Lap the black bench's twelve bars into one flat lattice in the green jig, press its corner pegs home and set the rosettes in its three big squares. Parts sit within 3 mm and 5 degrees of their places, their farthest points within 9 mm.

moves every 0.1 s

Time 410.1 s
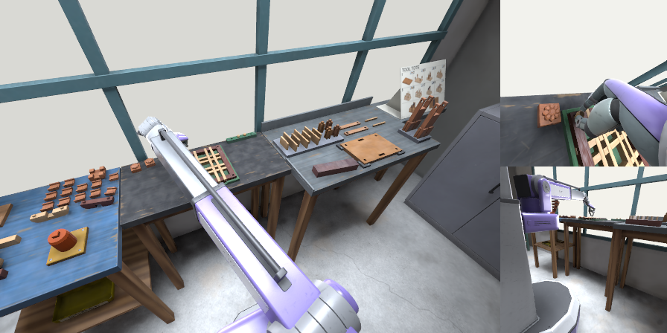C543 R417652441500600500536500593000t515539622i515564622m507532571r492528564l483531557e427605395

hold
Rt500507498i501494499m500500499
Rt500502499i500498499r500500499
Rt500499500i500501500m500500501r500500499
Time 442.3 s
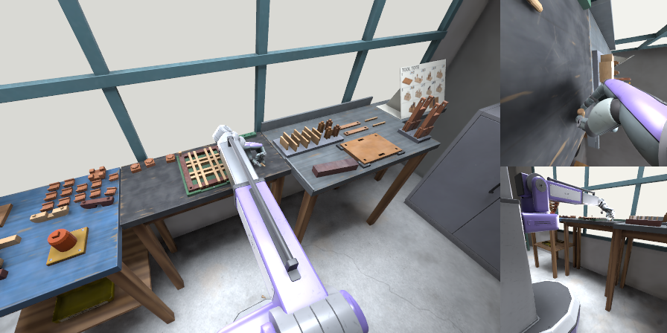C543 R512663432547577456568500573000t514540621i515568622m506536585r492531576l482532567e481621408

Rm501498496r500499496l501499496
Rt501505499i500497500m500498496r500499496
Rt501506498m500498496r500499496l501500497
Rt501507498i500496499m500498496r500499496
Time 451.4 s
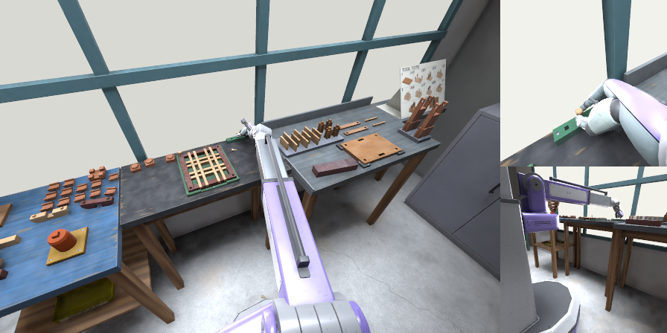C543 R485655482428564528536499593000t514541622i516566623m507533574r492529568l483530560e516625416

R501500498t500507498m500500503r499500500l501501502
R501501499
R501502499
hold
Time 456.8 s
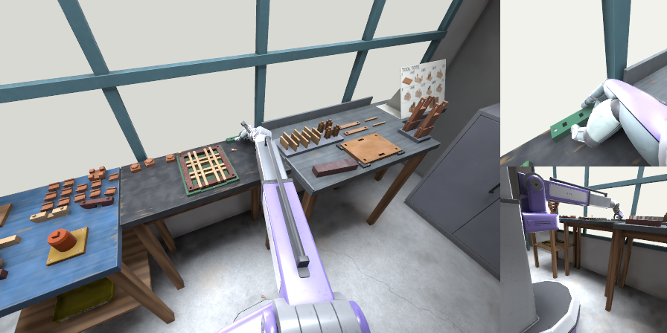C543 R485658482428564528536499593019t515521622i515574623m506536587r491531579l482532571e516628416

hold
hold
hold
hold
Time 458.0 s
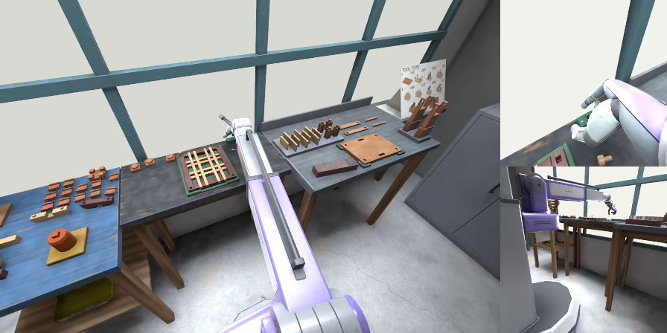C543 R469648472445578529543496590019t515521622i515574623m506536587r491531579l482532571e494613406

R441497466497509480500
R441498466497509480500
R441498466497509480500
R441498466498509480500
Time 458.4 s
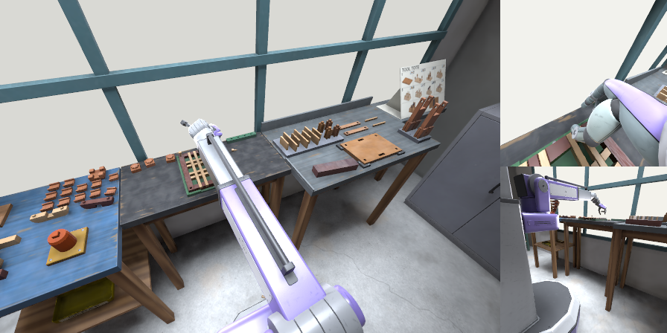C543 R449647459469590532551488585019t515521622i515574623m506536587r491531579l482532571e460609395

R443498467499509480500
R445499468499509481500
R451500472499508483500
R462500478499506487500
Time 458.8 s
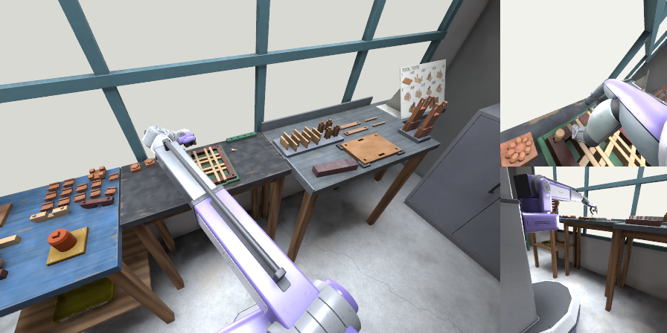C543 R424647445501594533557472578019t515521622i515574623m506536587r491531579l482532571e428609386

R475500485499504491500
R488500492
hold
R501500500500500500500
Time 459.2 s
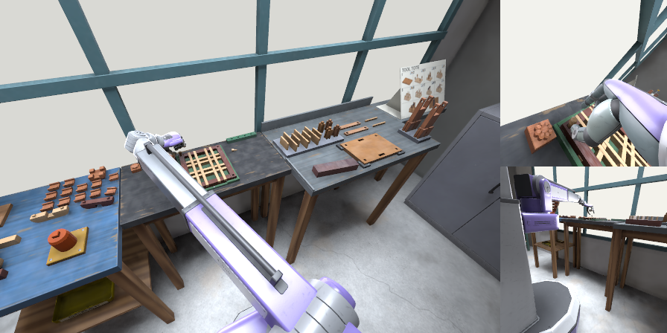C543 R418647441510594532557468576019t515521622i515574623m506536587r491531579l482532571e418610384

R501499500
hold
Rt504502501i500502500m500501501
Rt528516499i500523497m499507514r499503507l500501502
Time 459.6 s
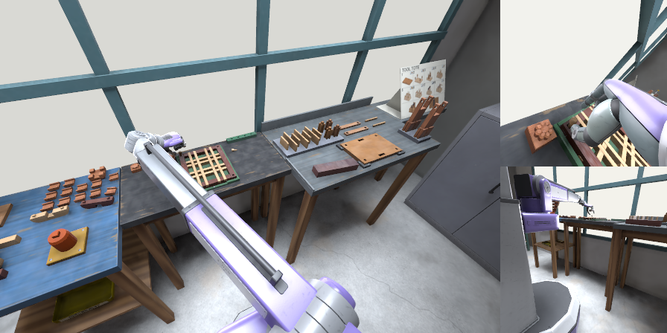C543 R417647441510594532557468576019t516521622i515574623m506536587r491531579l482532571e417611384

Rt548536487i504546487m497548536r497522529l497506513
Rt548554470i505556475m495586527r493571537l487537531
Rt522563458i509544472m499597500r493596514l479573519
Rt494554460i509524480r494586487l482579496
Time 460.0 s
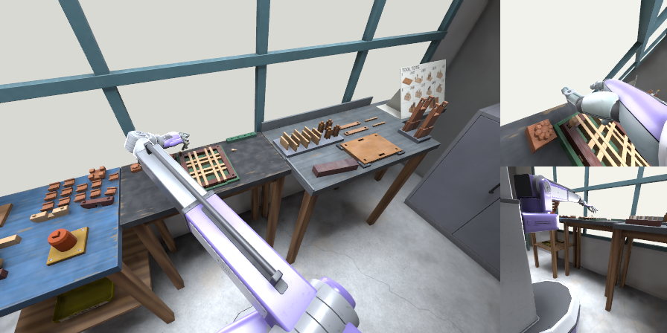C543 R417647441510594532557468576034t568562605i519625607m502597624r487572617l476551595e417611384

Rt484532477l488554481
Rt491509494i502499501m501507494
Rt495494507i494478519m500485510r500497502l500504496
Rt494479513i490448529m500439518r502460521l502484512
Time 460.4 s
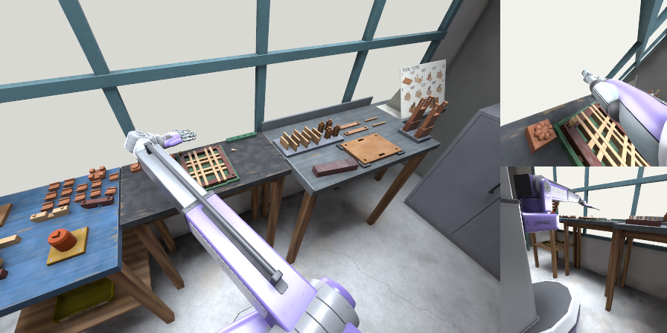C543 R417647441510594532557468576021t559601576i525635599m504640607r482638597l460619583e417611384

Rt484466512i492424523m501409498r506415511l509446519
Rt472457503i497433508m502414472r508407483l516423499
Rt472463495i501461499m502450466r507432462l516433478
Rt480476493i501486497r504471468l515465474
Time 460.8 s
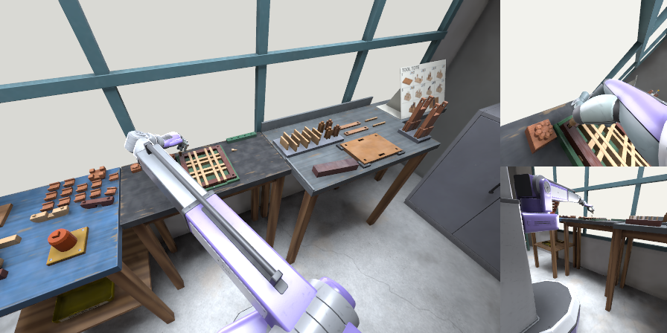C543 R417647441510594532557468576000t533559585i517556621m505541596r490540595l472543591e417611384

Rt491489496m501495491l508490485
Rt495495498i500499500r500498494l503497493
R501503500t497496498i500498500r500499497l501498494
R501509500
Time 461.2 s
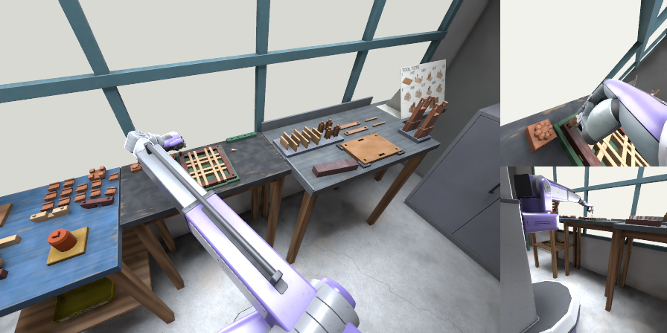C543 R417647441510594532557468576000t523547581i517554620m506536587r491532579l480533575e417611384

R501511500499500499500i500496499
R501508500t499500500
R501503500500500500500
hold
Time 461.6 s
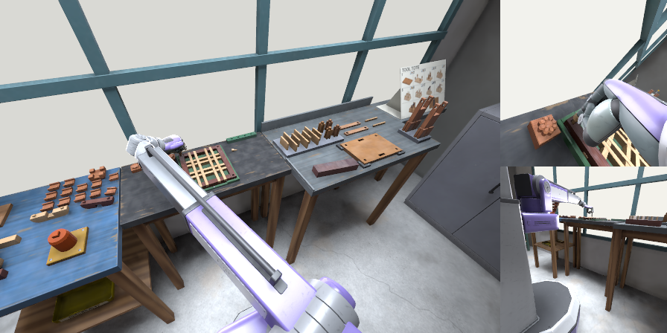C543 R417651441511594531557468576000t522545580i518551620m506536587r491531578l480532571e417614384

hold
R501502499
R501503499
Ri500498499
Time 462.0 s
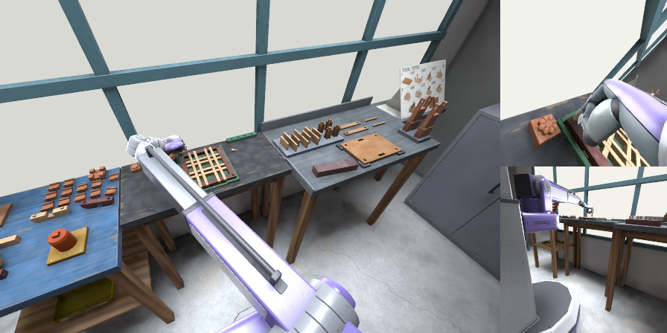C543 R417652441511594532557468576000t522545580i517551620m506536587r491531578l480532571e417615384

hold
hold
R500505500i501494498
R500507499i501495499
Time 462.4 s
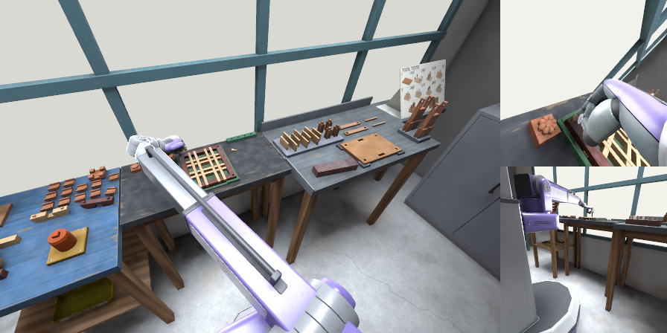C543 R417652441511594532557467576000t522545580i517552620m506536587r491531578l480532571e417615384

Ri501494498
R500505499
hold
hold
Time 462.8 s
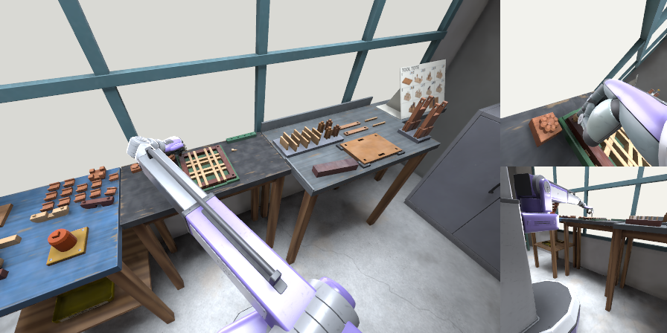C543 R417653441511594532557467576000t522545580i518550619m506536587r491531578l480532571e417616384

R500506499i501495498
R500509499
R499512498
R499514498i501494498
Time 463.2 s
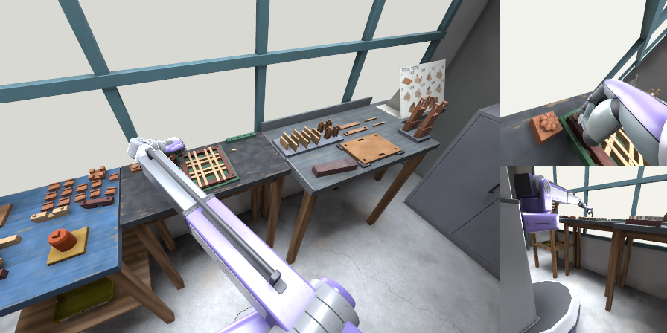C543 R420656437511594533557467575000t522545580i517554621m506536587r491531578l480532571e419619380

Ri501493498
Ri501491497
R500512500
Ri501489497
Ri502488496
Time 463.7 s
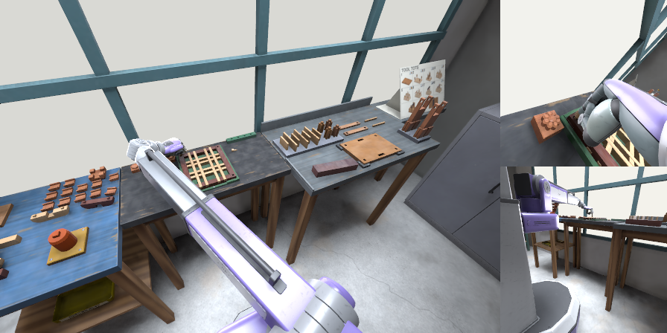C543 R419657437511594534557466575000t522545580i517557621m506536587r491531578l480532571e418620380

R500513500i502487496
R500515499i502487495
R499516499i502486495
R499518499i503485495
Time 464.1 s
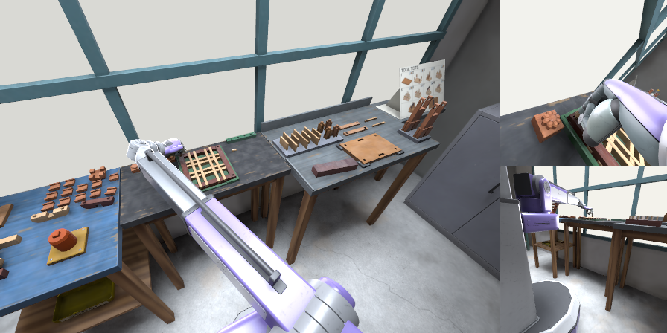C543 R419657437512593534557466575000t522545580i516558621m506536587r491531578l480532571e418620380

R499518499i503482494
Ri503480493
hold
Ri504480492
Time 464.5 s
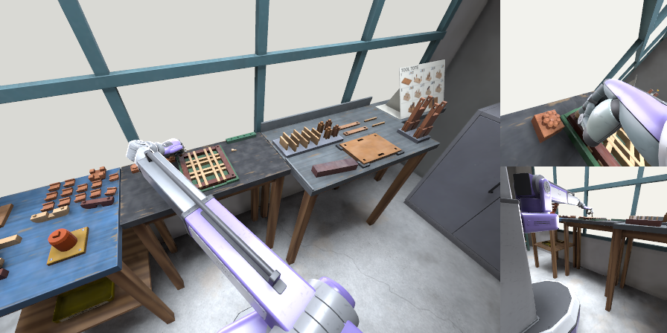C543 R419657437512593534557465575000t522545580i516558621m506536587r491531578l480532571e418621380

Ri504479492
hold
R499518499
R497518499i504479492
R496518499
R496518499
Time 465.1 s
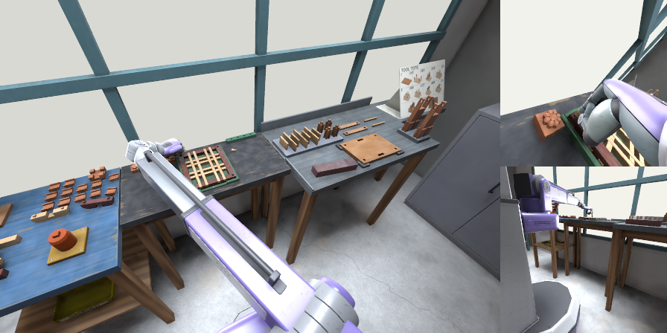C543 R418657437512593534557465574000t522545580i516559622m506536587r491531578l480532571e417621380

hold
hold
hold
R497502500
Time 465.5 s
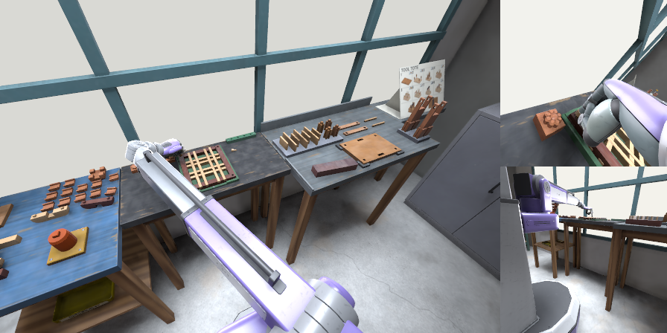C543 R418657437512593534557465574000t522545580i516560622m506536587r491531578l480532571e417621379

R499487501495499501500
R507477504490494502500
R519472507484489503500i500499500
R525480509481486504500i499507503
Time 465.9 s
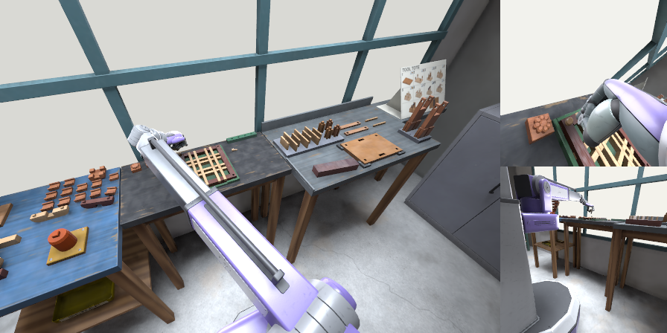C543 R420646441507598519549480585000t522545580i519543617m506536587r491531578l480532571e421607386

R525491509481486505500i499507503
R520498507485488504500i499505502
R514499505489491503500
R508499503
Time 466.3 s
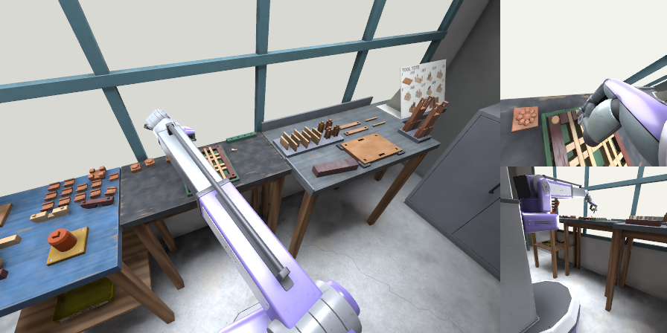C543 R426646443501600500536499593000t522545580i518550619m506536587r491531578l480532571e434599395

R504499501498499501500
hold
hold
hold
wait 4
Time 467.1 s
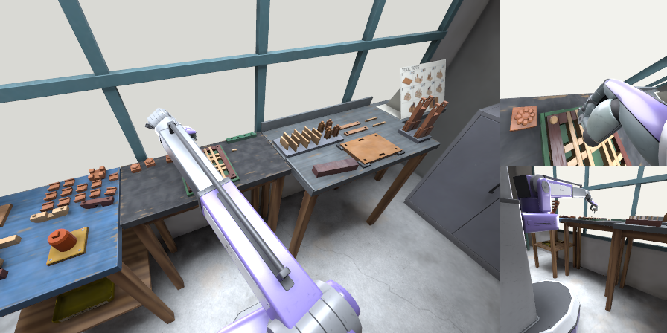C543 R427646443500600500536500593000t522545580i518550619m506536587r491531578l480532571e435599396

R499500499503502499500
R496501498507505498500
R491503496511508497500
R487505495514511497500
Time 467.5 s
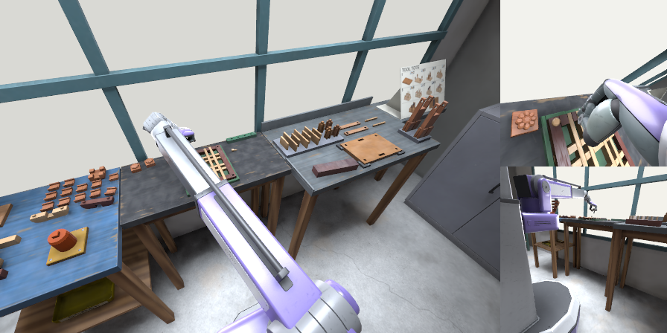C543 R425646443503600508542492591000t522545580i518550619m506536587r491531578l480532571e431601393

R485506495517512497500
R486505496517512497500
R490506497513510498500
R493506498509507499500
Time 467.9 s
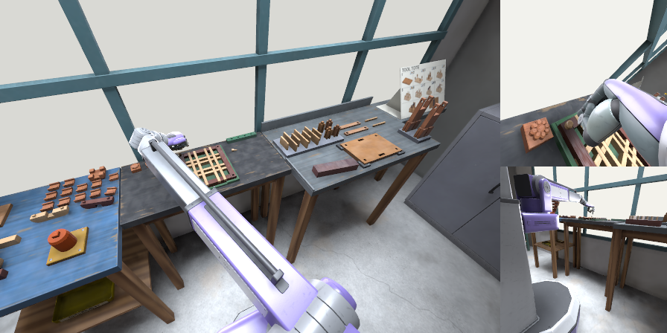C543 R419649442510595528555471579000t522545580i518550619m506536587r491531578l480532571e420610386

R497504498505503500500
hold
hold
hold
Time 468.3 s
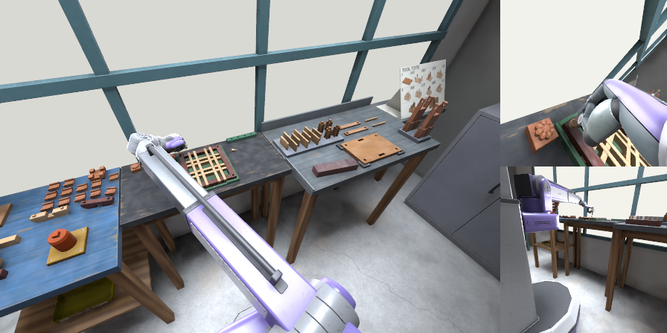C543 R418650442511594532557468576000t522545580i518550619m506536587r491531578l480532571e418613385

R499502497
R496506494
R497507494
R500507497
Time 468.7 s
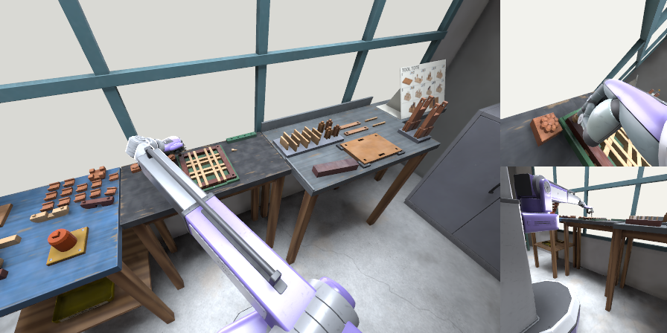C543 R417652440511594532557468576000t522545580i518550619m506536587r491531578l480532571e417615383

R501506499
R501505500
R501506501499501500500
R502507501
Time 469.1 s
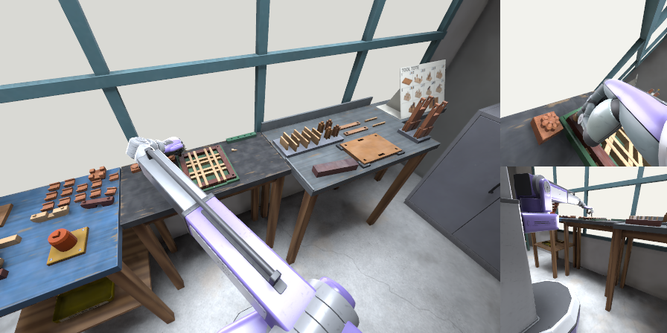C543 R419656437511594532557467575000t522545580i518550619m506536587r491531578l480532571e419619380

R502508502
R502508503
R502508502
hold
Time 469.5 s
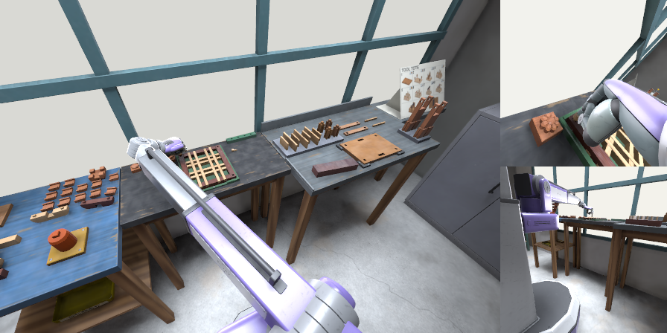C543 R420656437511594532558467575000t522545580i517552620m506536587r491531578l480532571e419619381

hold
Ri501496499
hold
Ri501495498
